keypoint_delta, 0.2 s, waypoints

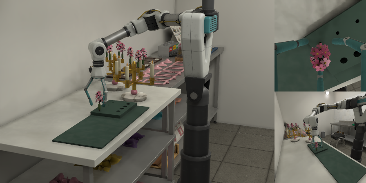R -203 659 2189, 1 100 0, 99 -1 12, 66, tips 0 -39 199, 34 19 199, -34 20 199. Base. Camera 728, 0 26 97, 100 0 0

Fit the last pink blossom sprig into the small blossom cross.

R501516500494500500503501501t500500500i501500500m500500500 B500500500
